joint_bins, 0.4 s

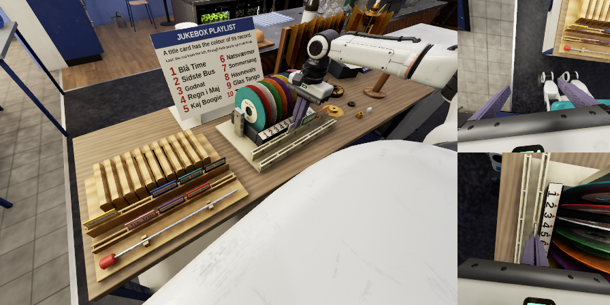R joints 75 90 -81 88 90 -84 -86, 370 -579 863, 0 0 -100, 99 -10 0, 2. L joints 123 73 -86 134 -57 108 -107, 270 280 1062, 0 0 -100, 12 -99 0, 128. Torso joints 332. Base. Head -41 49. Camera 130 -51 1299, 50 -43 -75, -65 -76 0

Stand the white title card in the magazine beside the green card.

126 127 126 127 128 132 128 0 128 128 128 128 128 128 128 255 128 128 128 128 128 128
